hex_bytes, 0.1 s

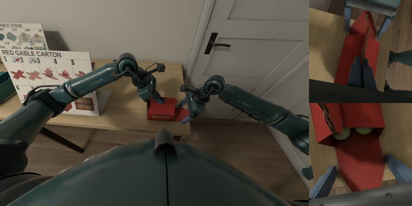R 144 445 302, -38 92 2, 5 0 100, 97. L 27 354 309, 55 83 -2, -6 1 -100, 2. Base. Head 5 50. Camera 460, 0 77 64, 100 0 0

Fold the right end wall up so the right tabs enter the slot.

8008008008027F57FE230800800800800800800F6C800800800800800
